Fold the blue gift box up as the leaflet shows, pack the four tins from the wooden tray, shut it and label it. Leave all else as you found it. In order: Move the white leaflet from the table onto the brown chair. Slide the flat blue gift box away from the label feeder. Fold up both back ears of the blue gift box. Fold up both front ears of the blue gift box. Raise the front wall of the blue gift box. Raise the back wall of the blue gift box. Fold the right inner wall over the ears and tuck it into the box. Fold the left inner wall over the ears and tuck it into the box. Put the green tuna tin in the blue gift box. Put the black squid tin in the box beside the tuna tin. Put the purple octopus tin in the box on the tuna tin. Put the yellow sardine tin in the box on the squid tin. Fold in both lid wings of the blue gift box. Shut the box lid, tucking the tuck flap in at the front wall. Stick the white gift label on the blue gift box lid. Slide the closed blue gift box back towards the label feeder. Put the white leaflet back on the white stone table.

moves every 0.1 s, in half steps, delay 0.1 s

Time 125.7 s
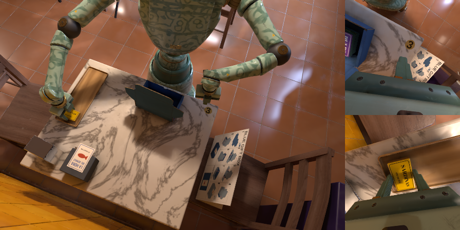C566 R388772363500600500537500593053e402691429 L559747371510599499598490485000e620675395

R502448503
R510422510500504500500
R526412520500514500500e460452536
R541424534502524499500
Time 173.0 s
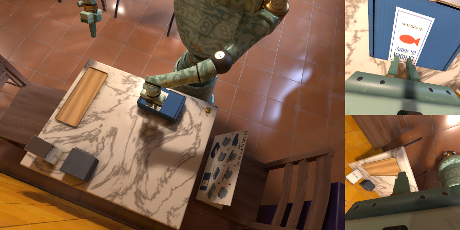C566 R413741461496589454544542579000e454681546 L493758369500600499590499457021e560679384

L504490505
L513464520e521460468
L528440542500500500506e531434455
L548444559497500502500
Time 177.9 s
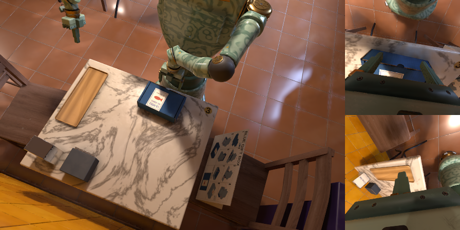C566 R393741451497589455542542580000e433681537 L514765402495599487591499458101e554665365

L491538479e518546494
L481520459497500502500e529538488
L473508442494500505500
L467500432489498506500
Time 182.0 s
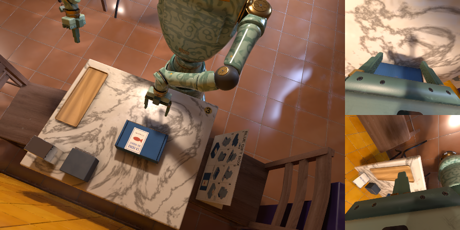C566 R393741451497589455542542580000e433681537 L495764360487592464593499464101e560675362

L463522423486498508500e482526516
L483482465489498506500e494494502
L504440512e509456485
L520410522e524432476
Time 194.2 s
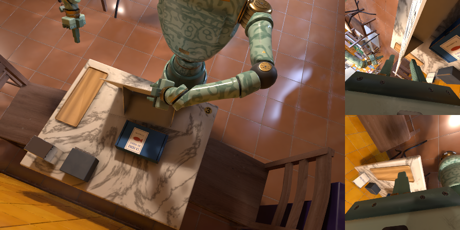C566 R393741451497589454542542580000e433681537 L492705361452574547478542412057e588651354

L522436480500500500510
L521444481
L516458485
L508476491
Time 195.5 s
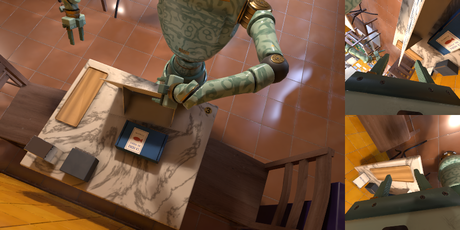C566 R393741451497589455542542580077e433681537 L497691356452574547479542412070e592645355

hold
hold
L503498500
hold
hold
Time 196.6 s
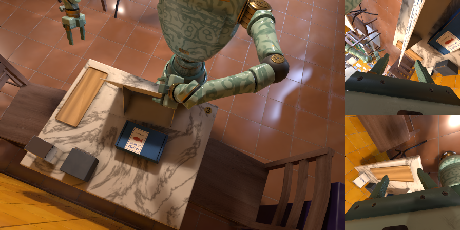C566 R393741451497589455542542580077e433681537 L498691356452574547479542412070e592645355

hold
hold
hold
hold
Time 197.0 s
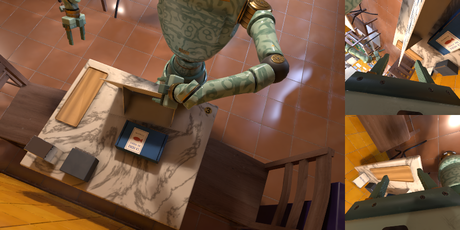C566 R393741451497589455542542580077e433681537 L498691356452574547479542412070e592645355

hold
hold
hold
hold
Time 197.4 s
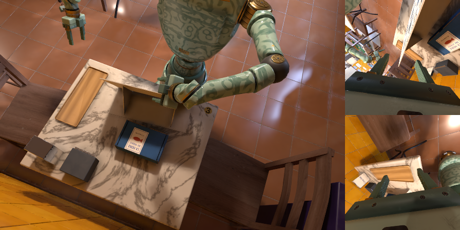C566 R393741451497589455542542580077e433681537 L498691356452574547479542412070e592645355

done
